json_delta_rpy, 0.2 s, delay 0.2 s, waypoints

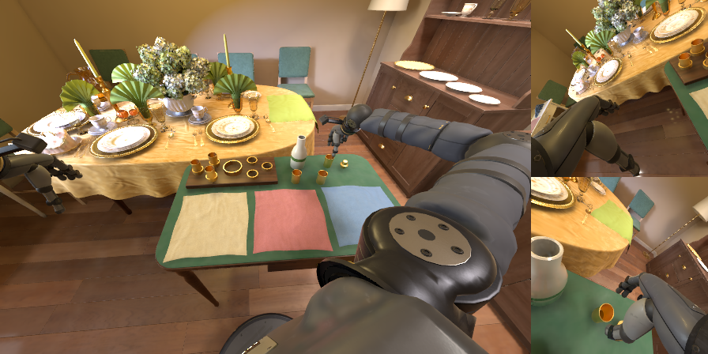R 433 -666 902, -1 0 -100, 72 -70 -1, 60, tips 14 9 124, 23 84 126, 6 84 125, -10 40 66, -22 39 60. L 641 160 1023, 0 0 -100, -97 26 0, 96, tips 15 12 123, 21 -106 124, 4 -106 125, -13 -107 122, -28 -104 102. Base. Head -38 45. Camera 114 -50 1356, 56 -43 -71, -61 -79 0

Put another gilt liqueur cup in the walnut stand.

{"right": {"position": {"x": -0.4, "y": -0.4, "z": -18.7}, "rotation": {"roll": -0.1, "pitch": -0.5, "yaw": 0.6}, "thumb": {"thumb_x": 0.1, "thumb_y": -0.3, "thumb_z": 0.0}, "index": {"index_x": 0.0, "index_y": 0.2, "index_z": 0.0}, "middle": {"middle_x": 0.0, "middle_y": 0.2, "middle_z": 0.0}, "ring": {"ring_x": -0.1, "ring_y": 1.0, "ring_z": -0.7}, "little": {"little_x": 0.0, "little_y": 1.0, "little_z": -1.5}}, "left": {"position": {"x": 0.0, "y": 0.3, "z": -0.1}, "rotation": {"roll": 0.3, "pitch": -0.3, "yaw": 0.6}}, "base": {"forward": 0.1, "left": 0.0, "turn_left": 0.0}}
